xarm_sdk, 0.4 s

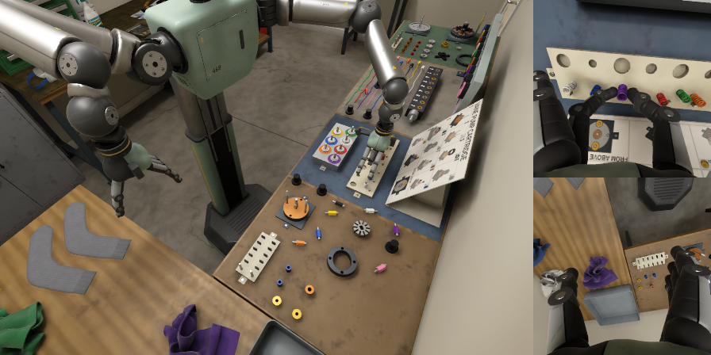R 325 -456 1267, 0 0 -100, 0 100 0, 126, tips 0 -75 145, 23 74 147, 0 74 147, -23 74 147. L 594 279 949, 1 -5 -100, -18 98 -5, 11, tips 0 16 145, 23 -98 134, 0 -13 147, -23 -98 133. Base. Camera 822 -515 1789, -46 42 -78, 73 68 -6
right.set_servo_cartesian([325.1, -456.0, 1267.0, 179.9, -0.1, 180.0])
right.set_gripper_position(850)
right.move_thumb(0.0, -75.3, 145.1)
right.move_index(23.0, 73.6, 146.7)
right.move_middle(0.0, 73.6, 146.7)
right.move_ring(-23.0, 73.6, 146.7)
left.set_servo_cartesian([593.6, 278.6, 949.2, -177.3, -0.1, -169.9])
left.set_gripper_position(76)
left.move_thumb(0.0, 15.6, 144.9)
left.move_index(23.0, -97.7, 133.5)
left.move_middle(0.0, -13.4, 146.5)
left.move_ring(-23.0, -98.1, 133.2)
base.move(0.0, 0.0, 0.0)

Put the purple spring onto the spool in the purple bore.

right.set_servo_cartesian([324.6, -455.8, 1267.3, 179.9, 0.0, 180.0])
left.set_servo_cartesian([512.0, 235.1, 985.1, -177.3, -0.2, -169.9])
left.set_gripper_position(0)
left.move_thumb(0.0, 12.7, 144.1)
left.move_index(23.0, -98.0, 133.4)
left.move_middle(0.0, -9.4, 145.1)
left.move_ring(-23.0, -97.9, 133.5)
base.move(0.0, 0.2, 0.0)
